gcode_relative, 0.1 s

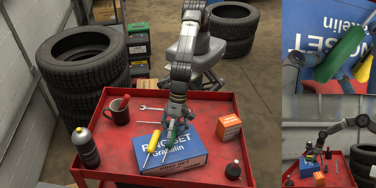R 257 -534 878, 14 -36 -92, -93 -36 0, 20, tips 0 -17 122, 76 0 121, 0 16 121, -75 0 122. Camera 566 -969 1545, -54 52 -66, 74 67 -8

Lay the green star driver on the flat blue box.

G91 G1 X-0.2 Y-0.4 Z-0.1 A0.0 B0.0 C0.0 S4.8
M100 (thumb) 0.0 -8.3 5.3
M100 (middle) 0.0 12.7 9.3
